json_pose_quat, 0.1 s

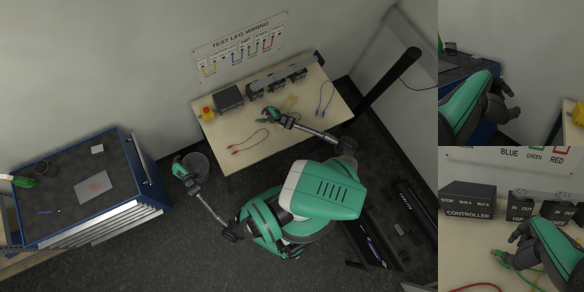R 575 -153 56, 28 43 -86, 93 -35 13, 11, tips 15 29 124, 15 66 125, 6 43 74, -10 40 66, -22 39 60. L 530 399 200, 67 -38 -64, -67 -67 -31, 12, tips 15 -28 125, 15 -66 125, 6 -44 74, -10 -40 66, -22 -39 59. Base. Camera 35 339 1620, 31 -10 -95, -47 -88 -6
{"right": {"position": [0.575, -0.153, 0.056], "rotation": [0.097, -0.781, -0.564, -0.251], "gripper": 0.011, "thumb": [0.015, 0.029, 0.124], "index": [0.015, 0.066, 0.125], "middle": [0.006, 0.043, 0.074], "ring": [-0.010, 0.040, 0.066], "little": [-0.022, 0.039, 0.060]}, "left": {"position": [0.530, 0.399, 0.200], "rotation": [0.021, 0.808, -0.406, 0.427], "gripper": 0.012, "thumb": [0.015, -0.028, 0.125], "index": [0.015, -0.066, 0.125], "middle": [0.006, -0.044, 0.074], "ring": [-0.010, -0.040, 0.066], "little": [-0.022, -0.039, 0.059]}, "base": [0.000, 0.000, 0.000]}

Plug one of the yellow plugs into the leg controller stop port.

{"right": {"position": [0.585, -0.130, 0.040], "rotation": [0.094, -0.785, -0.558, -0.251], "gripper": 0.006, "thumb": [0.014, 0.029, 0.124], "index": [0.015, 0.065, 0.125], "middle": [0.006, 0.043, 0.075], "ring": [-0.011, 0.040, 0.066], "little": [-0.021, 0.039, 0.060]}, "left": {"position": [0.530, 0.400, 0.199], "index": [0.016, -0.066, 0.126], "middle": [0.006, -0.044, 0.075], "little": [-0.021, -0.038, 0.060]}}
